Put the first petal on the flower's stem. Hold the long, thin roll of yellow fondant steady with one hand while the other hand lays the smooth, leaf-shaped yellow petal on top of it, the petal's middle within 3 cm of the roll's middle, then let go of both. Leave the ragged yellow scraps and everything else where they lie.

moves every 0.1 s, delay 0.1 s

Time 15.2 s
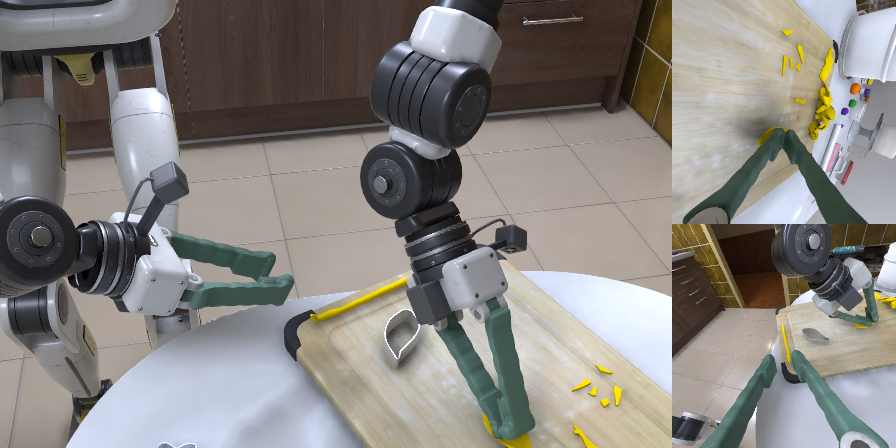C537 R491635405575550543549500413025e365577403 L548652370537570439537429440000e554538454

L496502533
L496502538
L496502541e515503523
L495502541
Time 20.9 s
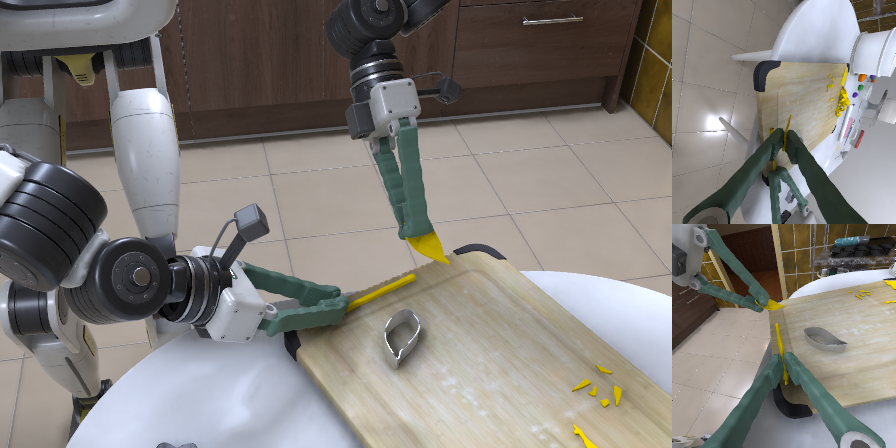C537 R507651412576550541548500412002e384583414 L528641430523571433523429433001e574539492

L486499486501501500500e487481466
L486502487501502500500e479476452
L485502487e471471443
L485501488501501501500e460466440
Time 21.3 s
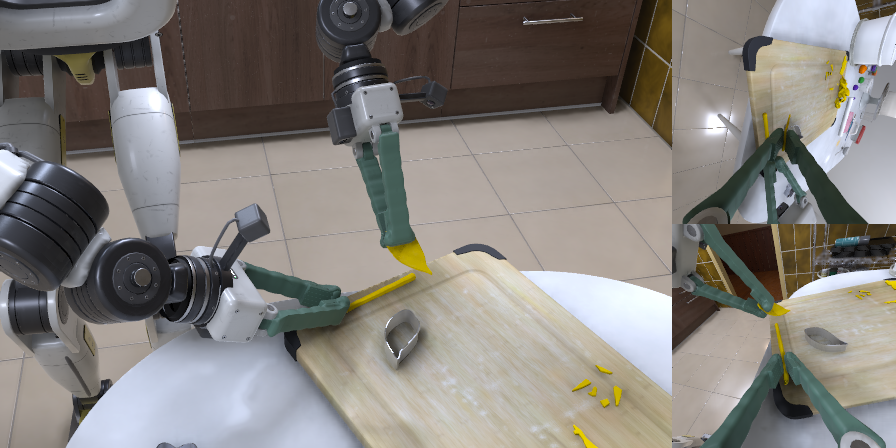C537 R507651412576550542548500412004e384583414 L523640424522571433522430432001e569532480

L486502488501501501500e452464438
L487503489501502500500e451471445
L489503490e459481459
L494502495e476490478
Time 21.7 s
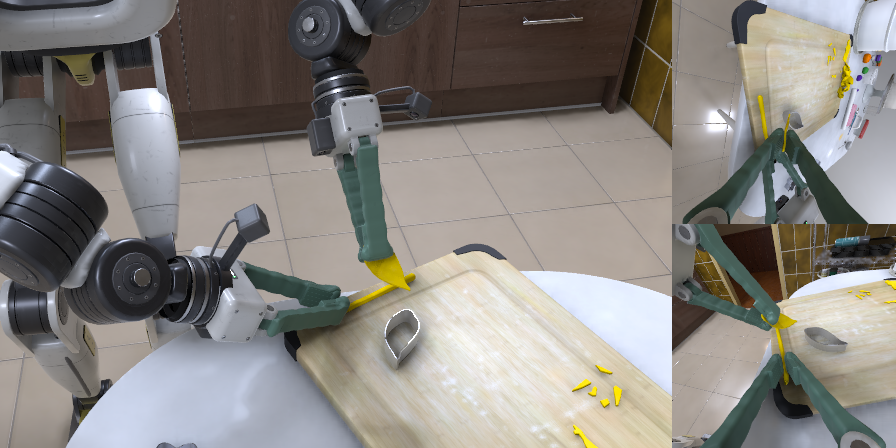C537 R507651412576550542548500412004e384583414 L516640418520571433520430431001e552520456

L499501499e491495492
Le499498499
hold
hold
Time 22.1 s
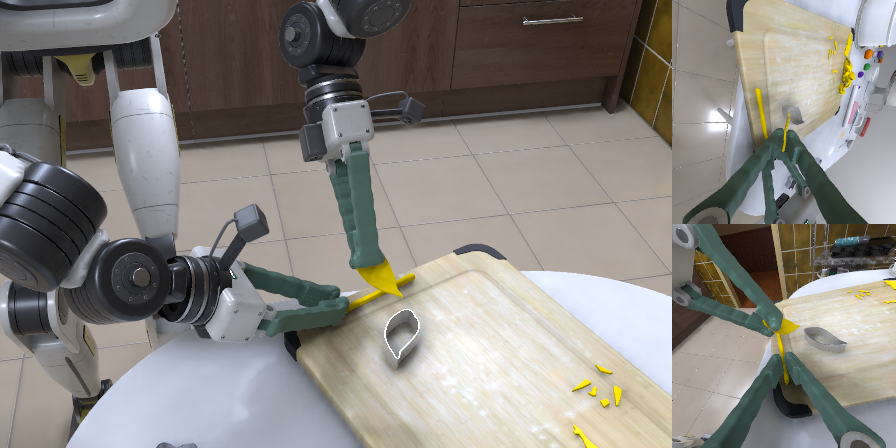C537 R507651412576550541548500412004e384583414 L515641416519572433520430431001e546517451

L499505500e509510505
L500510501e520521513
L500513502e530532523
L499514503e534539530
